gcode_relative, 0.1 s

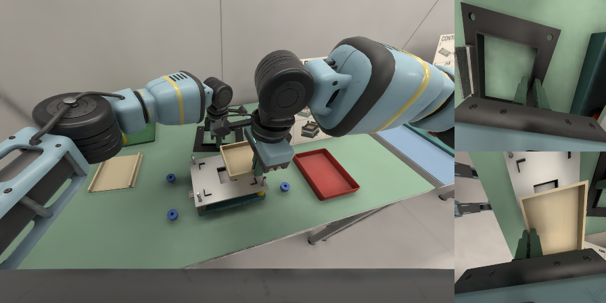R 396 -73 1027, 0 1 -100, 96 26 1, 3. L 608 31 902, 1 1 -100, -100 -1 -1, 13. Base. Head 0 49. Camera 179 0 1339, 66 0 -75, 0 -100 0

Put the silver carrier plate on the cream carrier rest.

T1 G91 G1 X3.2 Y-24.4 Z0.0 A0.0 B0.0 C0.0 S0.0
T2 G91 G1 X-3.5 Y-0.8 Z13.0 A0.0 B0.0 C0.2 S17.2
